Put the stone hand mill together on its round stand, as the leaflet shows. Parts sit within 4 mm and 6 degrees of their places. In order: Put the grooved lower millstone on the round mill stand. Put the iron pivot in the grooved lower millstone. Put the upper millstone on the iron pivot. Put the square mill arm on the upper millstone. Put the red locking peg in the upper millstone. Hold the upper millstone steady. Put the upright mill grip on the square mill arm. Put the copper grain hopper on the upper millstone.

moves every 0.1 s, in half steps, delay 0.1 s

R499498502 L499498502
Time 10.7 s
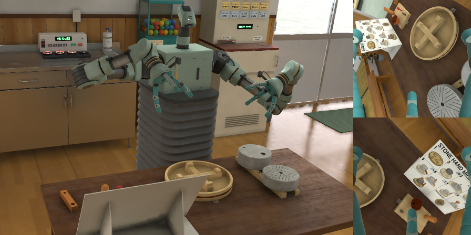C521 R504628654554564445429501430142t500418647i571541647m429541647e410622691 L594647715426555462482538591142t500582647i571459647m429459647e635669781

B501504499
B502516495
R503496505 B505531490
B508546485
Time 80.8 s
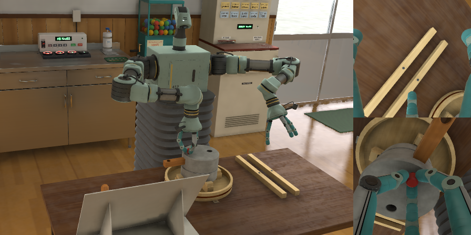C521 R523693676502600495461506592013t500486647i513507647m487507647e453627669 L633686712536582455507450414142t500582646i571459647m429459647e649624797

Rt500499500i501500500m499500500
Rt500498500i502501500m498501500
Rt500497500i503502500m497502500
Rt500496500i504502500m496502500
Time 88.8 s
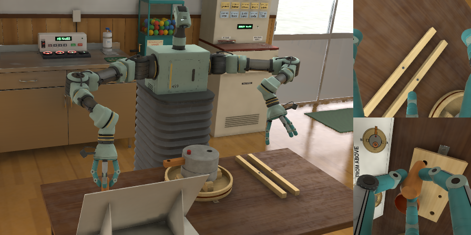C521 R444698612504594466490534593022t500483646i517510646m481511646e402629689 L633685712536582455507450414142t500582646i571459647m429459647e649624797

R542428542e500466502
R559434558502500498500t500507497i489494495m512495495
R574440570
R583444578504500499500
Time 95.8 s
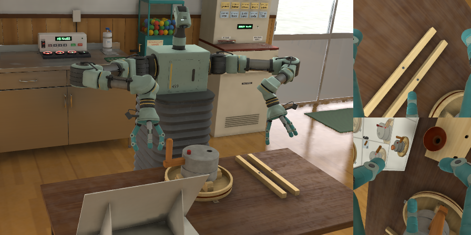C521 R480676633509586450487551585088t500448647i545526647m455526647e408621685 L633685712536582455507450414142t500582646i571459647m429459647e649624797

R466618453527496506500
R469620454539496507500
R471614456548494507500
R476600462552494508500
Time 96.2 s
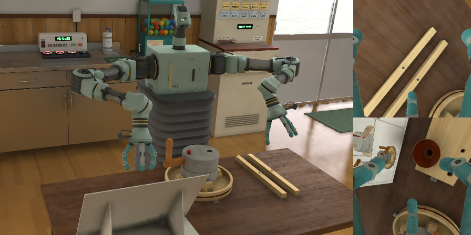C521 R475693626507592461483539590088t500448647i545526647m455526647e410627683 L633685712536582455507450414142t500582646i571459647m429459647e649624797

R482576471544496506500
R488550483532498503500
R494526492518498500500
hold
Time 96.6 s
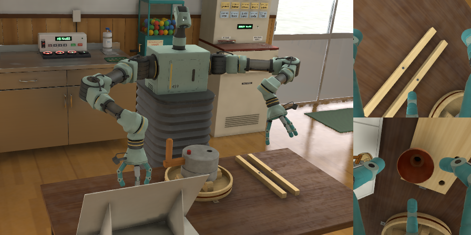C521 R471708621504599488479512597088t500448647i545526647m455526647e422632677 L633686712536582456507450414142t500582646i571459647m429459647e649624797

hold
hold
hold
hold
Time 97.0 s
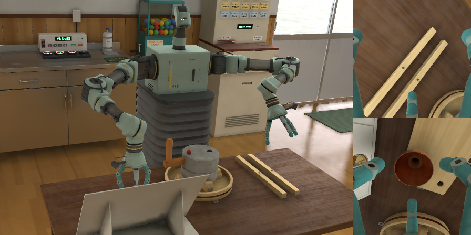C521 R471709621504599490479510597088t500448647i545526647m455526647e422633677 L633685712536582455507450414142t500582646i571459647m429459647e649624797

R500500502
R500504502
R502512502
R502518502500500502500
R502526502
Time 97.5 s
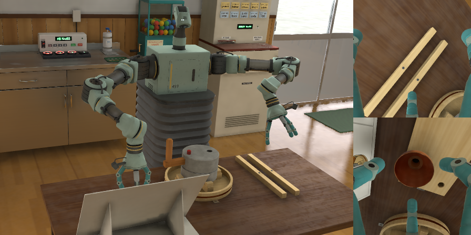C521 R471711621504599490479510597088t500448647i545526647m455526647e423634677 L633685712536582455507450414142t500582646i571459647m429459647e649624797

R502532502
R500534502
R500532502t500504500i496498500m503498500
R500522502t500505500m504497500
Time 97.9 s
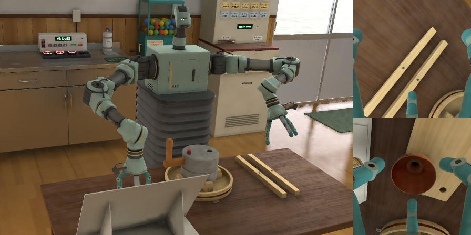C521 R471717621503599490479510597087t500449647i544526647m455526647e424637677 L633685712536582455507450414142t500582646i571459647m429459647e649624797

R500514502t500505500i496498500
Rt500505500i496498500m504498500
Rt500505500i496497500m504498500
Rt500505500i496497500m504498500
